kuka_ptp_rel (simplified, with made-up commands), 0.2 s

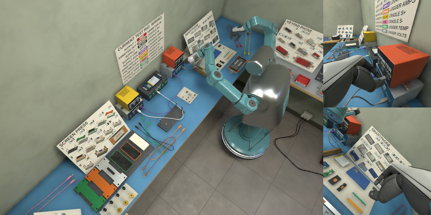R joints 150 72 -80 123 -84 100 -125, 470 -309 220, 0 4 -100, 100 -7 0, 11, tips 15 28 124, 15 65 125, 6 44 75. L joints 128 -3 -97 61 -123 102 -28, 737 41 142, 64 -10 -76, -16 -99 0, 0, tips 16 -39 123, 16 -59 125, 6 -44 67. Torso joints 86. Base. Camera 243 1246 1474, 27 -46 -85, -86 -51 -1

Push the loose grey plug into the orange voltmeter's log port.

R: GRIP(11.4)
L: PTP_REL {A1 -0.10, A2 -0.50, A3 -0.09, A4 -1.09, A5 -0.08, A6 -0.39, A7 -0.45}
L: SET_middle({middle_x 0.0, middle_y -0.1, middle_z -2.2})
